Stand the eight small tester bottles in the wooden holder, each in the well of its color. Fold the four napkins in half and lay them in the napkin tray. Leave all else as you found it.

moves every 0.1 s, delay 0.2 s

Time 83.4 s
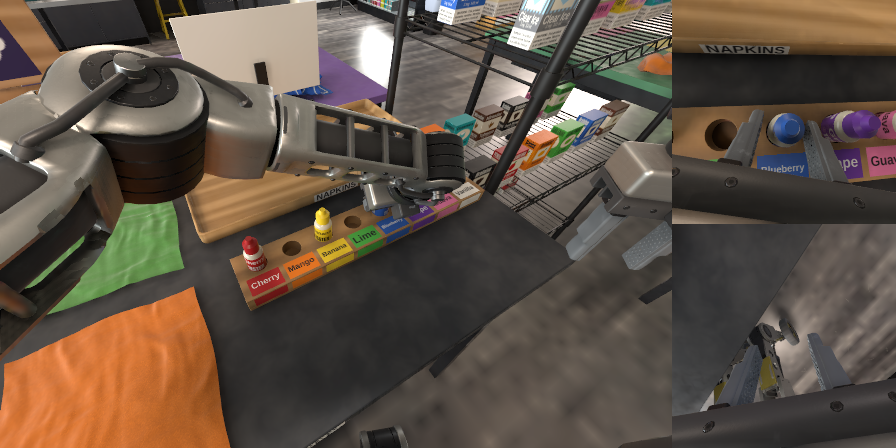C548 R575567300500600500598500478049e627529253 L520595353485582555597500526043e464526299 E492548

L500476500
L500467500
L499462500
L495462500
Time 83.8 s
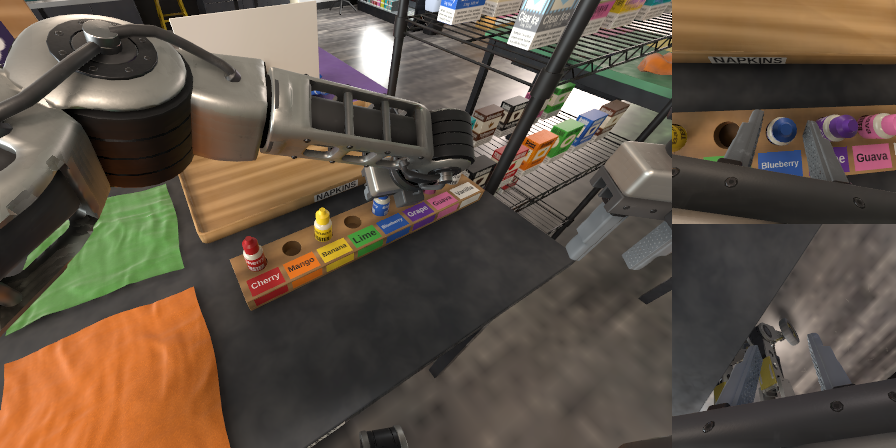C548 R575567300500600500598500478049e627529253 L520585353485582556597500526043e463520299 E492548

L488467501
L477480502500499500500
L466493504500498500503
L458500504500497500500
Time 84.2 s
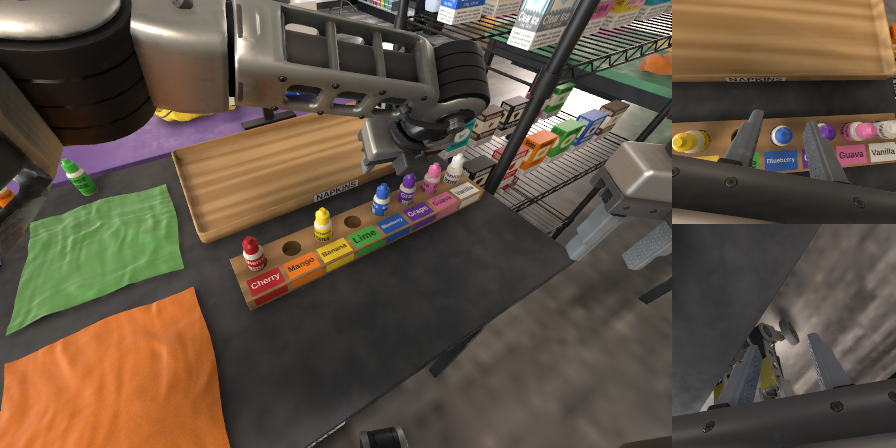C548 R575567300500600500598500478049e627529253 L515572353485582556596500527043e457512299 E492548

L455503504
L455504504500498500500
L455504504499498500500
L455503504499497501500
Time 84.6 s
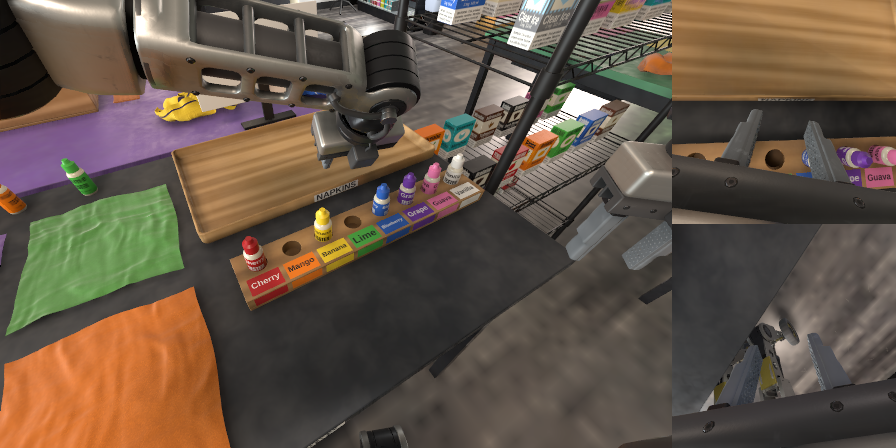C548 R575567300500600500598500478049e627529253 L497573355483582555596499529046e441510300 E492548

L455504504
L455504503500498500500
L455504503500498500503
L455504504500497500500
